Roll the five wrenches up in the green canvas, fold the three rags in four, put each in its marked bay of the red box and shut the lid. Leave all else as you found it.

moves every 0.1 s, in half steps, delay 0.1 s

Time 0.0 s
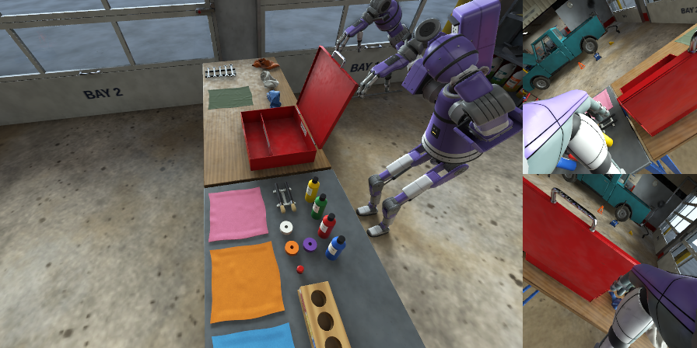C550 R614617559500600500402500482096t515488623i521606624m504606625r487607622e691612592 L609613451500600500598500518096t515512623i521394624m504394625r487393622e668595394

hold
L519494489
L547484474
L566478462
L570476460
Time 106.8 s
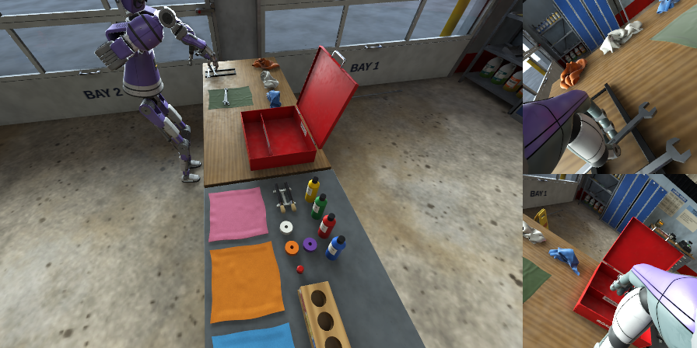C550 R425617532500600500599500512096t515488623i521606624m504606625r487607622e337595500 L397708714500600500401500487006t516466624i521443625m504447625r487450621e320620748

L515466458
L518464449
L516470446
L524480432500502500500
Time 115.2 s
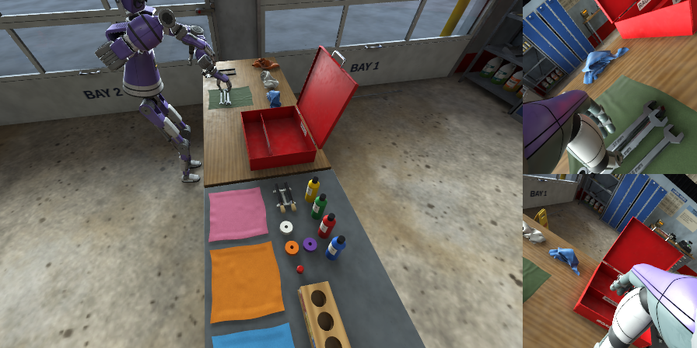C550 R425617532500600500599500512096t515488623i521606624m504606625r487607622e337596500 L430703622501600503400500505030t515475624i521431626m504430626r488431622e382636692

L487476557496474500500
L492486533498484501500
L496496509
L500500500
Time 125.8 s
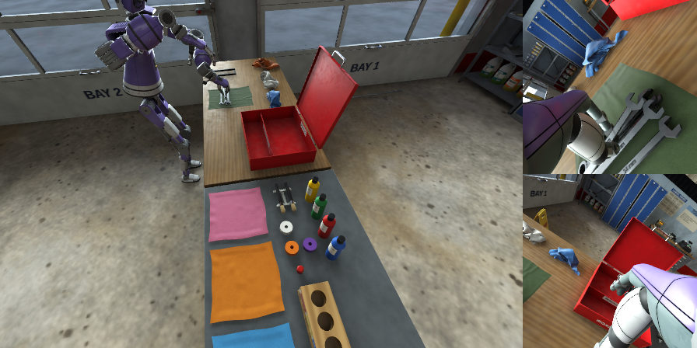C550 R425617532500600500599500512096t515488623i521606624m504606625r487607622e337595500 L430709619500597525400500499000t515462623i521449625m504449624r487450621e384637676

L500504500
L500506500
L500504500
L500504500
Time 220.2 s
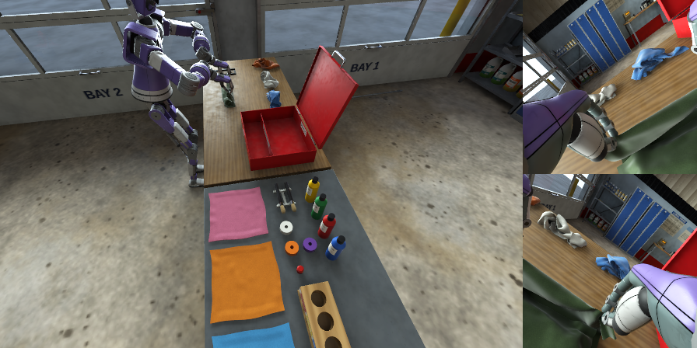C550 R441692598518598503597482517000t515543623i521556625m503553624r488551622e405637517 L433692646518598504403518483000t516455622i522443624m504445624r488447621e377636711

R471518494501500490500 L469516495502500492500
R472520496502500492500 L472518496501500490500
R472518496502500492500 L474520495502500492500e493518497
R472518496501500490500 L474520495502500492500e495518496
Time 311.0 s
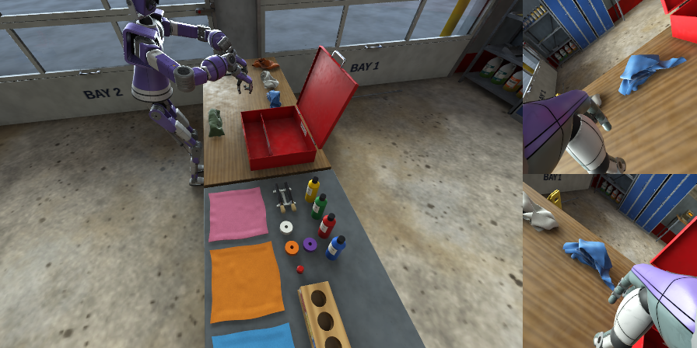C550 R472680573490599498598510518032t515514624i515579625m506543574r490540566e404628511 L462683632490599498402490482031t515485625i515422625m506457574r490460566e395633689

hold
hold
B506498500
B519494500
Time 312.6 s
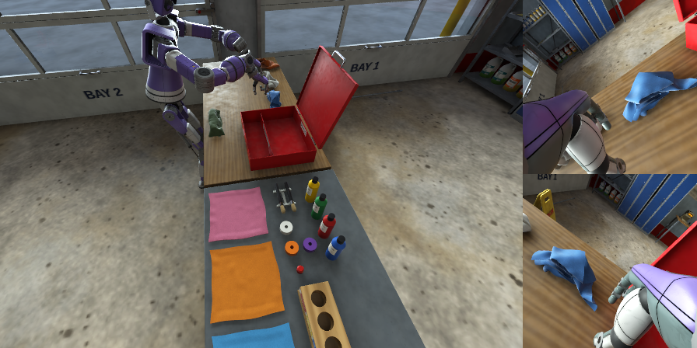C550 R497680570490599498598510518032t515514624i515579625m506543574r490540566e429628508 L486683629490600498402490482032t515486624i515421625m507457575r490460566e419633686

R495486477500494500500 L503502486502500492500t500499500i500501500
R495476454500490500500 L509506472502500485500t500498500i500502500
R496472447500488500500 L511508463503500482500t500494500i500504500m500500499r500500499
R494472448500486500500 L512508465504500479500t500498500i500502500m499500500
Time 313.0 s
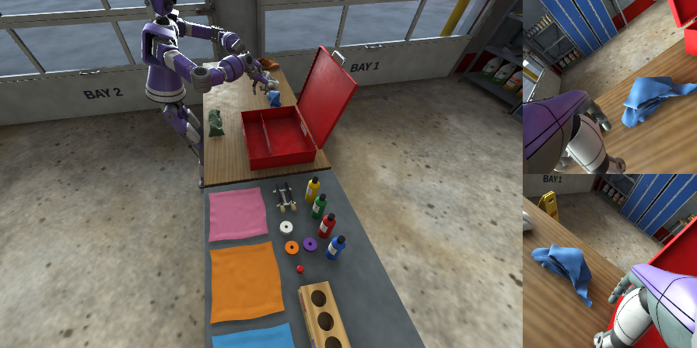C550 R496678566490600498597510522032t515514624i515579625m506543574r490540566e426626505 L487683627496600499402496482030t515485624i515422625m507457575r490460566e420634684

R494470448500486500500 L511508468504500479500t500496500i500504500
R494468448500488500500 L509508469502500480500t501490499i501510499m500500497r500500497
R496470447500488500500 L511508468502500480500t500498500i500502500m501500500r500500501
R497472448500488500500 L512510465503500482500t500502500m500500501r500500501
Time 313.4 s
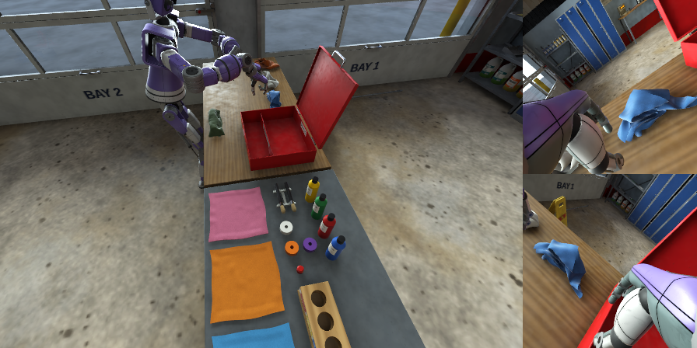C550 R495671554491600497594510531032t515514624i515579625m506543574r490540566e420622498 L490685619511599502402511482021t515479624i516427625m506457573r490460565e421637679

R501482462501490502500 L518520464505500481500m500500502
R504492479501492502500 L525528459503500482500t500502500e506516456
R507496489500492500500 L527532460503500482500e505516455
R507494489500492500500 L527532460503500482500t500499500e502518452
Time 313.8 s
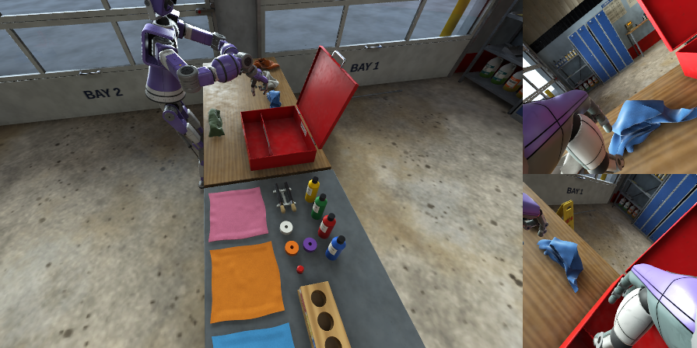C550 R495667545491600496591510540032t515514624i515579625m506543574r490540566e416620494 L496690610526596505405527483023t515480624i515427625m506457574r490460566e422641671

R507496489500492500500 L526532461503500482500
R507496489500492500500 L525532459502500480500
R507496489500492500500 L526534458502500480500t500495499i500505499m500500499r500500499
R506496487500492500500 L527534460503500482500t500499500i500501500m500499500r500500501e484534435
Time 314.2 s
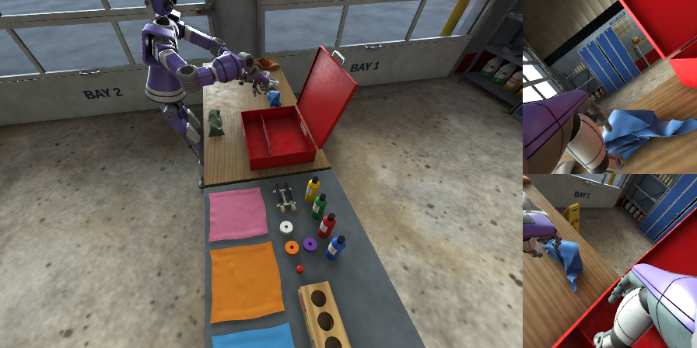C550 R497666543491600496589510545032t515514624i515579625m506543574r490540566e417620494 L502697601540592507410540484022t515479624i515427625m506457574r490460566e423645659

R506496487500492500500 L526532461503500482500t500497500i500503500m500500499r500500499
R506496487500494500500 L522532463503500482500t500502501i500499501m500500501r500500501
L516518476
L506506494500500496500t500502500
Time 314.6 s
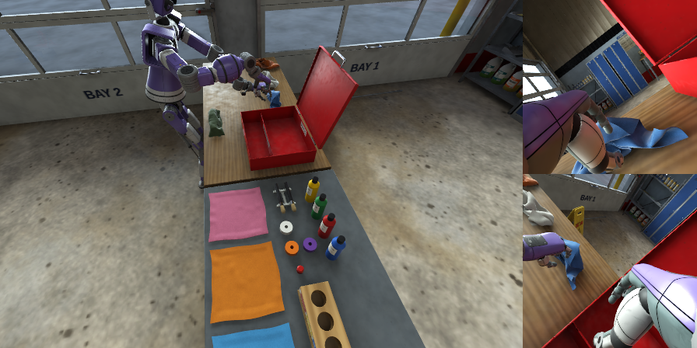C550 R498665540491600495586510550032t515514624i515579625m506543574r490540566e417619494 L508704593551586509416551485020t515478624i516428626m506457574r490460566e420651644

hold
hold
hold
hold
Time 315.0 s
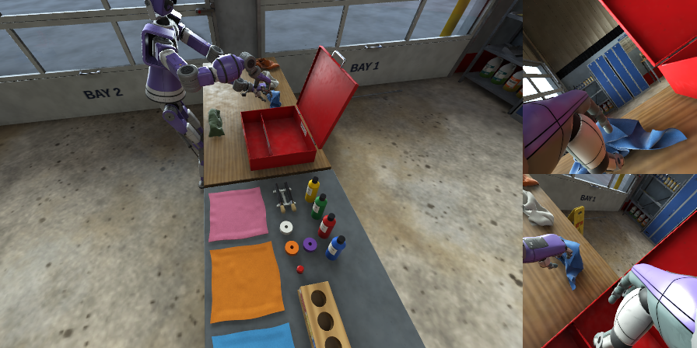C550 R498665540491600495586510550032t515514624i515579625m506543574r490540566e417619494 L509704593552585509416552485021t515479624i516428626m506457575r490460566e419651642

L507504500
L516508500
L519510500
L519510500
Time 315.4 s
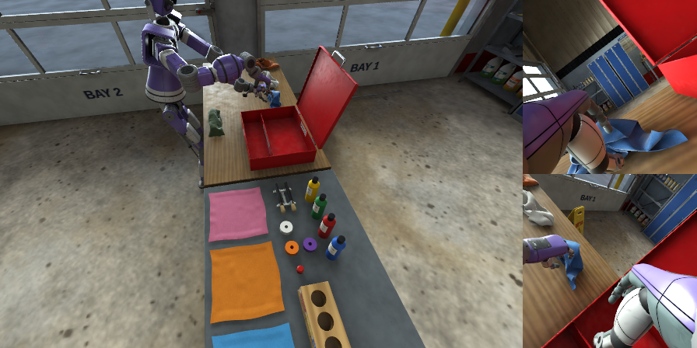C550 R498665540491600495586510550032t515514624i515579625m506543574r490540566e417619494 L511705593552585509416552485021t515479624i516428626m506457575r490460566e419651640

L519510500
L519508500t500499500
L520506502
L520500502
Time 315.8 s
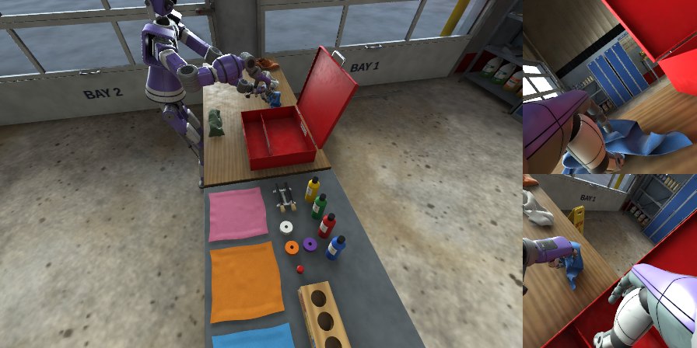C550 R498665540491600495586510550032t515514624i515579625m506543574r490540566e417619494 L515707593551585509416552485021t515478624i516428626m506457575r490460566e418650633

L521496504
L516498504500502500500
L509500504
hold
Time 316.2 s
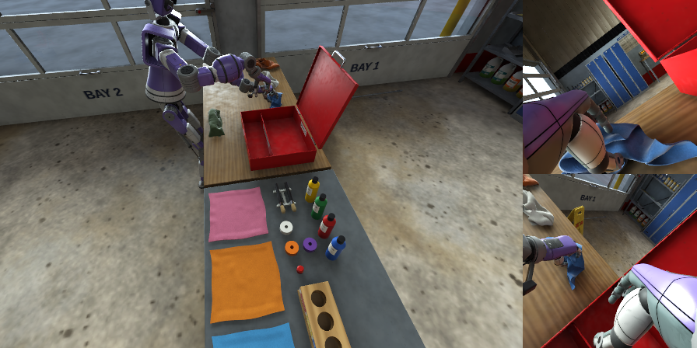C550 R498665540491600495586510550032t515514624i515579625m506543574r490540566e417619494 L519707594551585509416552485021t515478624i516428626m506457575r490460566e417648626

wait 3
Lt500498500i500503499
Lt500497500i500505499m500500499r500500499
Lt501490498i501511497m500500497r500500497
L499500498t501485496i502516496
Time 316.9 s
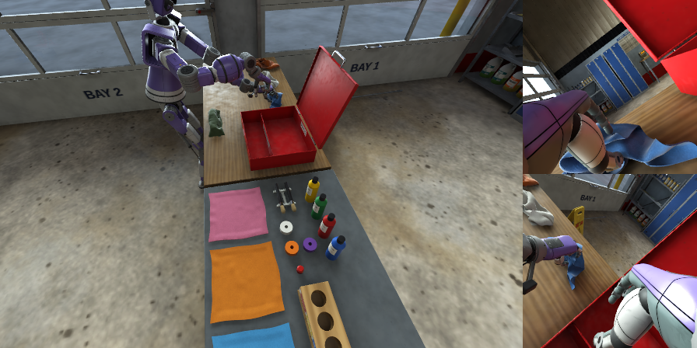C550 R498665540491600495586510550032t515514624i515579625m506543574r490540566e417619494 L519707594552585509416552485016t515476624i516431625m506457574r490460566e417647626

Lt501485496i502514496m500500497r500500497
Li501509498m500500497r500500497
L497500499500498500500t500494499i500505499m500500497r500500497
Lt500495499i500505499m500500497r500500497
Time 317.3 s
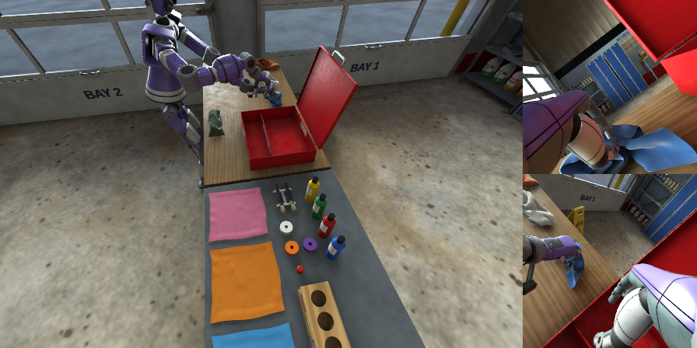C550 R498665540491600495586510550032t515514624i515579625m506543574r490540566e417619494 L519707594552585509416552485000t517462621i517445622m506457570r490460562e417647626

Lt500493499i500506499m500500497r500499497
Lt500493498i501507498m500500497
Lt500491498i501509498m500500497r500499497
L499498498i502510497m500500497r500499498
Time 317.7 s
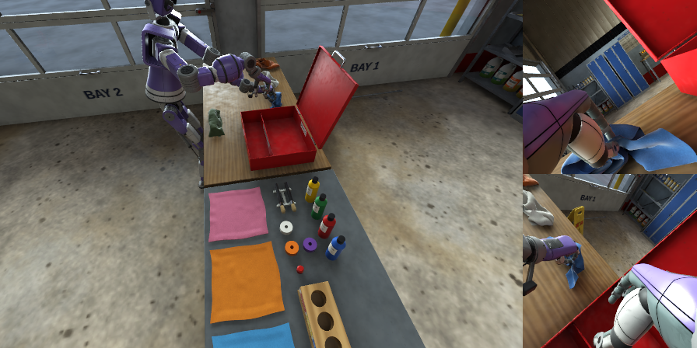C550 R498665540491600495586510550032t515514624i515579625m506543574r490540566e417619494 L519707594551585509416552485000t516462622i517446623m507456566r490459558e417647626

Lt501490497m500499498
Lt501488496i502511496m500499498r500499499
Lm500499499
Lr500499499
hold
Lt501487496
Li502512496
Li502512495
Lt501486495i502513495
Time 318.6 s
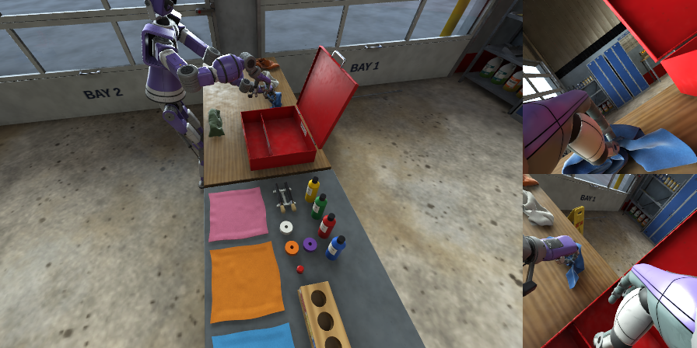C550 R498665540491600495586510550032t515514624i515579625m506543574r490540566e417619494 L519706594551585509416552485000t516462623i517446624m507455563r490457555e417648626

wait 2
Lt500488495i501511495m500500501r500500501
Lt500494498i500504498m500502503r500502504
L500502500t499504501i499495501m500500506r500501505
Lt499507501i499492501m500501506r500503507
Lt499508501i498491501m500500505r500502507
Lt500504501i499495501r500501505
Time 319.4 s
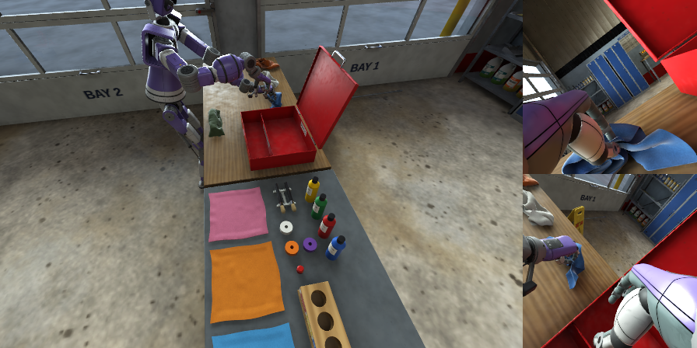C550 R498665540491600495586510550032t515514624i515579625m506543574r490540566e417619494 L519707594551585509416552485001t515465624i516442625m507456568r490459561e417648626

Lt500501500m500500502
Lm499500502
Lt500502500i500499500m499500502
Lm500500502
L498502501m500500502
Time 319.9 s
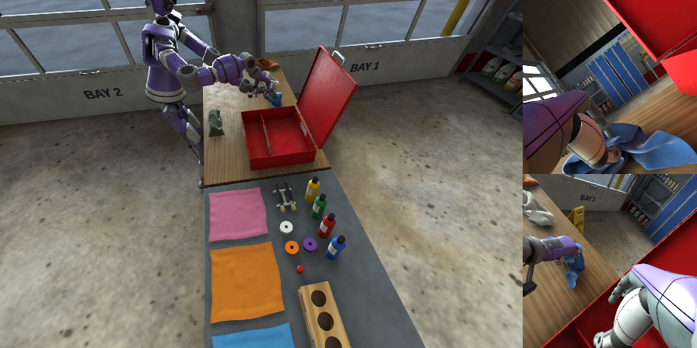C550 R498665540491600495586510550032t515514624i515579625m506543574r490540566e417619494 L519707594551585509416552485008t515470624i515437626m506457573r490460566e417648626

hold
L500500500t500503500i500497500
L500500500
hold
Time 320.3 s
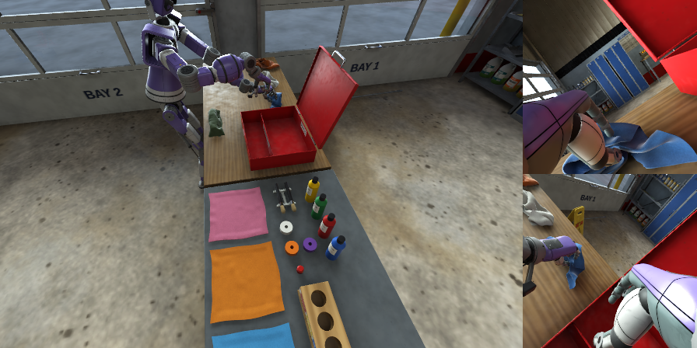C550 R498665540491600495586510550032t515514624i515579625m506543574r490540566e417619494 L518707594551585509416552485011t515472625i515435626m506457574r490460566e417648626

hold
Lt500502500i499497500
L500502500503500501500t500502500
hold
L499500498500500500500
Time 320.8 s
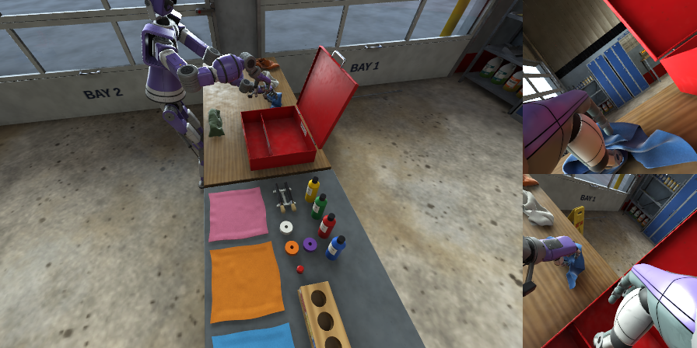C550 R498665540491600495586510550032t515514624i515579625m506543574r490540566e417619494 L518707594551585510416552485015t515475625i515432626m506457574r490460566e417648625

hold
hold
L493498500t500502500i500499500
L482494497
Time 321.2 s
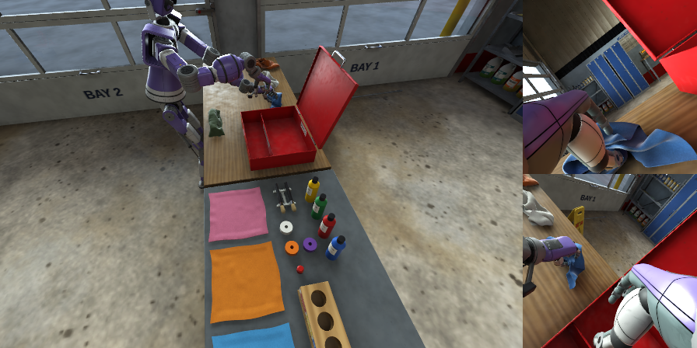C550 R498665540491600495586510550032t515514624i515579625m506543574r490540566e417619494 L518707594551585510416552485016t515475625i515431626m506457574r490460566e417648625

L474492499t500502500i500498500e504520553
L471490499
L471492499t501502500i500498500
L473492498
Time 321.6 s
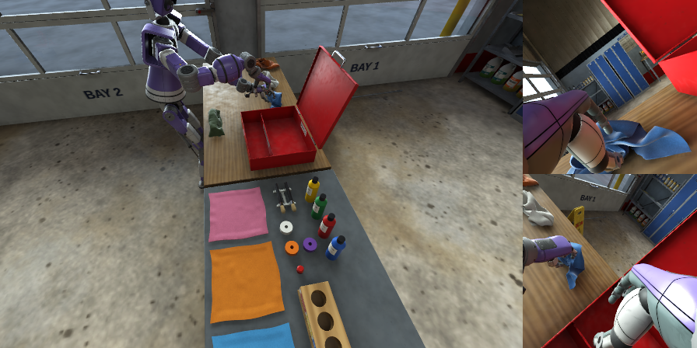C550 R498665540491600495586510550032t515514624i515579625m506543574r490540566e417619494 L513705594551585510416552485019t514477625i515429626m506457574r490460566e418651636

R500502504500502500500t500501500i500499500 L473486509499500505500t500502500i500498500
R498508513500506500500 L474476530498500515500t500501500
R496512521500508500500t500503500i500498500 L472468547496500521500t500501500
R497514525500510500500t500508499i500493499m500500499r500500498 L472466550496500524500
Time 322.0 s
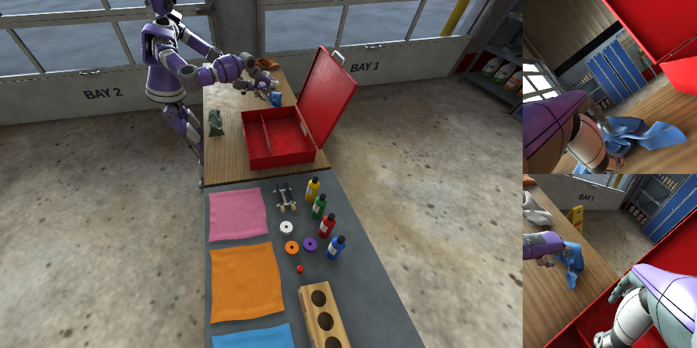C550 R498666541491600495587510548031t515515624i515579625m506543574r490540566e417620495 L507702596547588509414548484022t515479625i515427626m506457574r490460566e418653647

R496514524500510500500t500501500i500499500m500501500r500500499 L473466549497500525500t500501500e510480571
R496514521500510500500t500507499i500493499m500500499r500500499 L473468549497500525500e509476565
R496514521500510500500t500499500i500501500m500500501r500500501 L473466552496500524500i500499500
R497512523499510498500 L474466550496500524500
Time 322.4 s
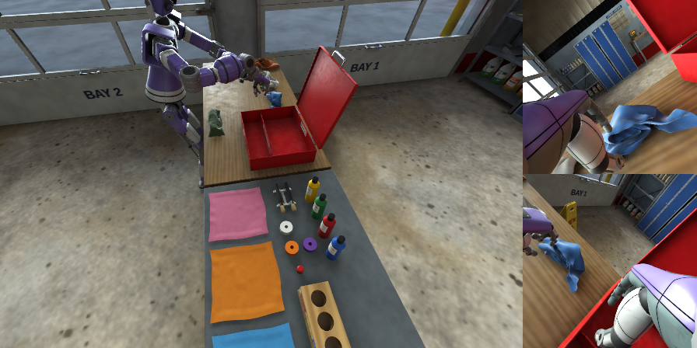C550 R497669546491600496591510541025t515519624i515574625m506544574r490540565e418621496 L500695607531595506407531483023t515480625i515427626m506457574r490460566e420650663

R497514523500510500500t500498501i500502501 L474466550497500525500t500501500
R497514523500510500500e509500506 L473468549497500525500
R498518524500510500500 L478476541497500523500
R502524531500510500500 L489486528497500518500
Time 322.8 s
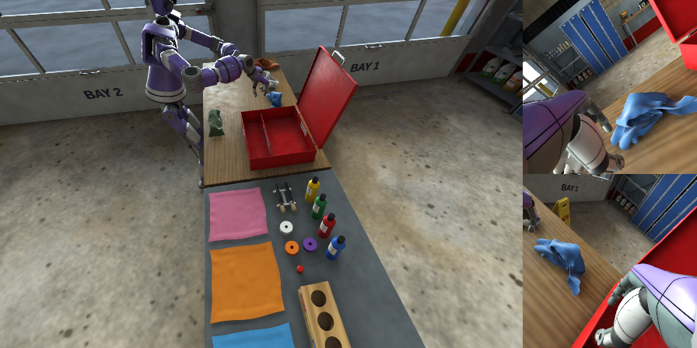C550 R496672551491600497594510534025t515519625i515575626m506544574r490540566e420622497 L493688618514599503403514483024t515480624i515426626m506457574r490460566e419646675

R504532537500510500500 L495494519498498515500
R507532538500510500500 L496496516498498513500
R506530536500510500500 L494498518498500513500
R504530537500510500500 L493498516498500513500
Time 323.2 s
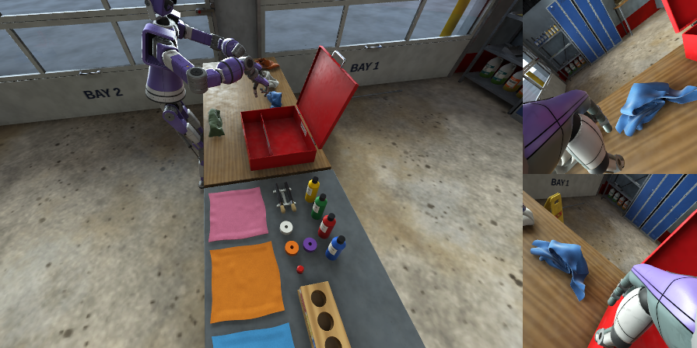C550 R497678559490600498596510527025t515519625i515575626m506544574r490540566e424625501 L490686622502600501402502482024t515481624i515426626m506457574r490460566e419644678

R504532537500508500500 L493496516498500513500
R504532537500510500500 L493496516498500513500
R503524528499508498500 L496498512497500511500
R501510513 Le502490503
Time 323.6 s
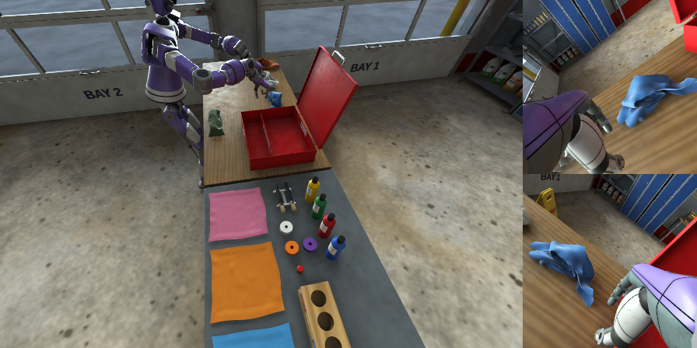C550 R498685567490599498598510519025t515519625i515575626m506544574r490540566e428630507 L488685626492600499402492482024t515481624i515426626m506457574r490460566e419643680

R499502503500500500500
hold
L500502500
hold
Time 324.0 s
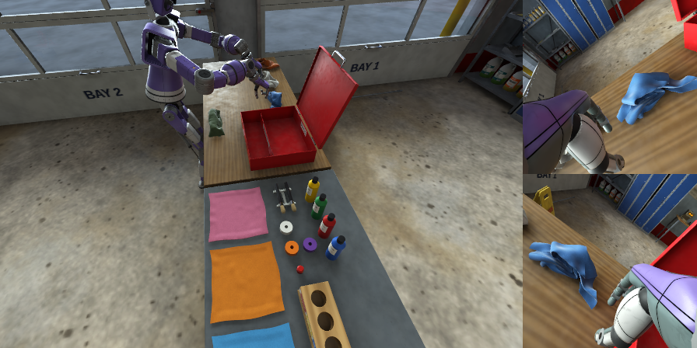C550 R498686569490600498598510518025t515519625i515575626m506544574r490540566e429630509 L488685627490599499402490482024t515481624i515426626m506457574r490460566e419641680

R503502501i500499500
R515516505501500497500
R525532511501500495500t500501500
R532538514500500493500i500499500
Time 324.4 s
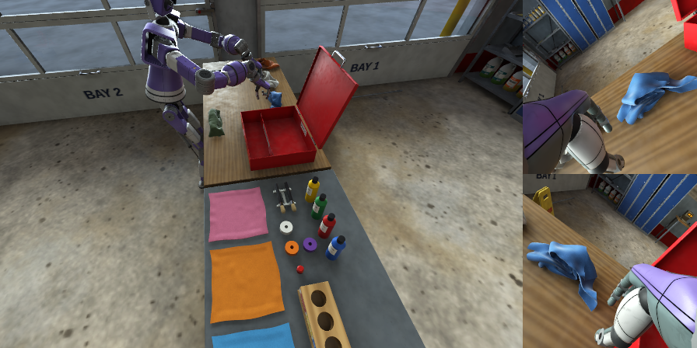C550 R500689570492600499598509518025t515519625i515574626m506544574r490540566e429631510 L488685627490599499402490482024t515481624i515426626m506457574r490460566e419641680

R532540514500500493500t500502500i500498500
R532540514500500493500t500501500i500499500
R532540514500500493500t500502500i500498500
R532538514502502492500t500501500i500499500e512514528
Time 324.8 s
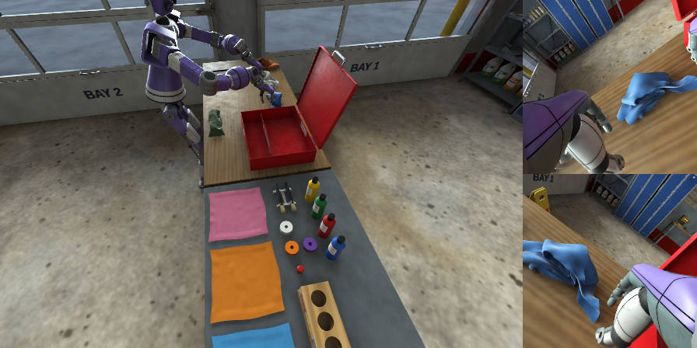C550 R507698573496600499598504518023t515521625i515573626m506544574r490540566e432636516 L488685627490599499402490482024t515481624i515426626m506457574r490460566e419641680

R529538513
R519530508501500495500
R507526503
R502522499
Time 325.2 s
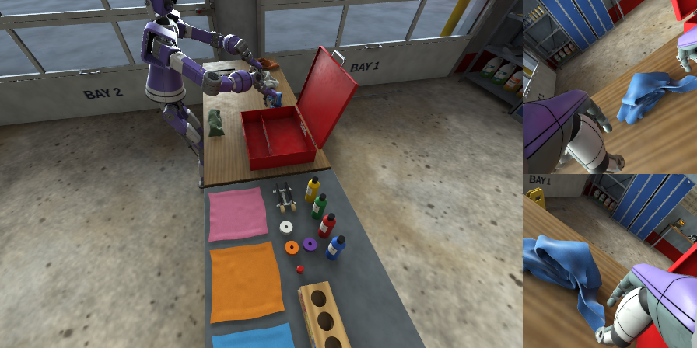C550 R513705575500600500598500518022t515521625i515572626m506544574r490540566e434639521 L488685627490599499402490482024t515481624i515426626m506457574r490460566e419641680

R502524499500500500500
R503524501
R503524501
R500522500
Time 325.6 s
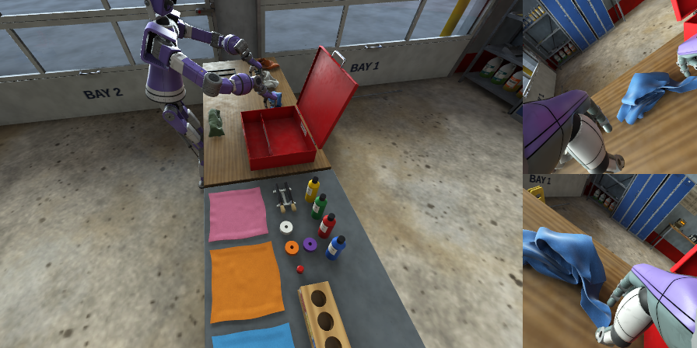C550 R513710575500600500598500518022t515521625i515572626m506544574r490540566e433642523 L488685627490599498402490482024t515481624i515426626m506457574r490460566e419641680

R500522500
hold
R500504500
hold
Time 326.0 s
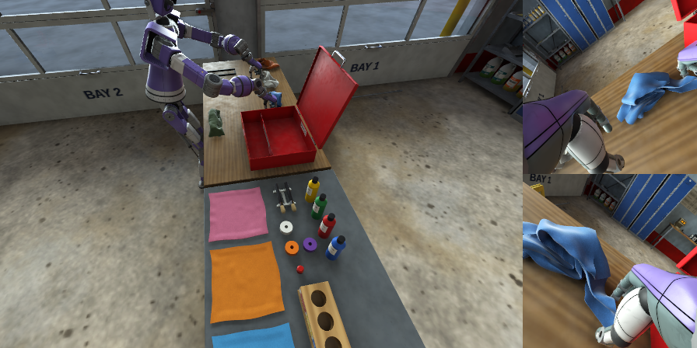C550 R513714575500600500598500518022t515521625i515572626m506544574r490540566e433644525 L488685627490599498402490482024t515481624i515426626m506457574r490460566e419641680

hold
Rt500503499i500497499
Rt500508498i500492498m500500498r500500499
Rt500504500i500495500m500500499r500499500
Rt500504500i500497500r500500499
Rt499498501i499502501m500500501r500500501
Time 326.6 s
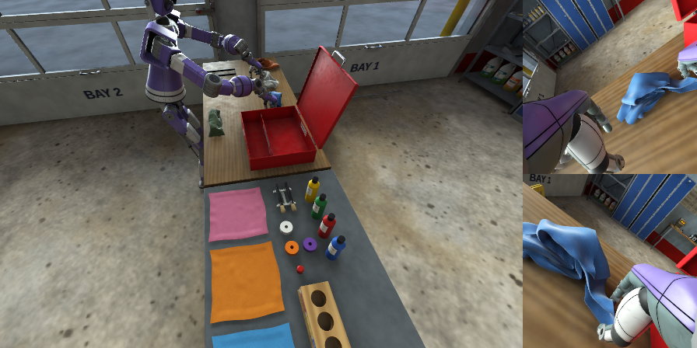C550 R513714575500600500598500518013t515527624i516567625m506543573r490540566e433644525 L488685627490599498402490482024t515481624i515426626m506457574r490460566e419641680

Rt500502500i500497500r500501500
Rt501508498i501491498m500500498r500500498
Rt500501500i500499500m500500501r501500500
Rt500506499i500495499m500501500r500500499
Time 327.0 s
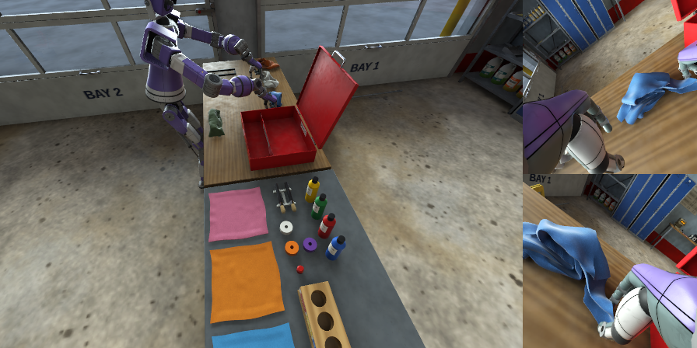C550 R513714575500600500598500518006t516531623i516562624m506543573r490540565e433644525 L488685627490599498402490482024t515481624i515426626m506457574r490460566e419641680

Rt499497501i499503501m500500502r500500501
Rt500502500i500497500m499500500
Rt500499501i500501501m500500501r500500501
Rt500504499i500497499m500500499
Rt501511497i502490497m500500497r500500498
Rt499500500i500499500m500500501r500500501
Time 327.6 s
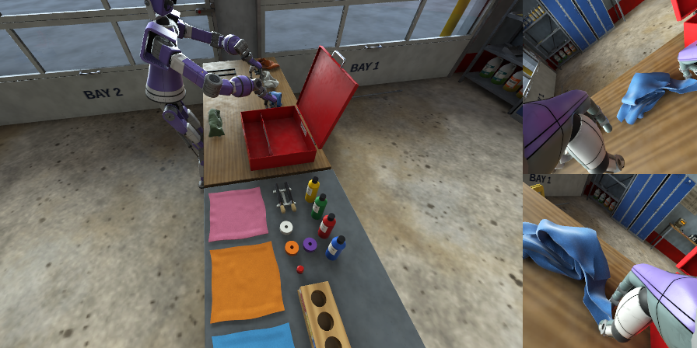C550 R513714575500600500598500518004t515533624i516561625m506544574r490540566e433644525 L488685627490599498402490482024t515481624i515426626m506457574r490460566e419641680

Rt500502500i500498500m500500501r500499500
Rt501507498i501493498m500500498r500500498
Rt502516494i503484494
Rt501514495m500500497r500500497
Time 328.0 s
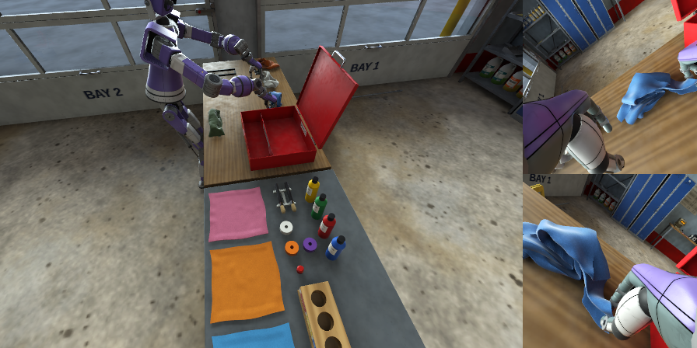C550 R513714575500600500598500518000t516539622i517554623m506544572r490540564e433644525 L488685627490599498402490482024t515481624i515426626m506457574r490460566e419641680

Rt501512496m500500497r500500497
Rt501513495i501488495m500500497
Ri501487495m500500497r500500497
Rt501513495m500500497r500501497
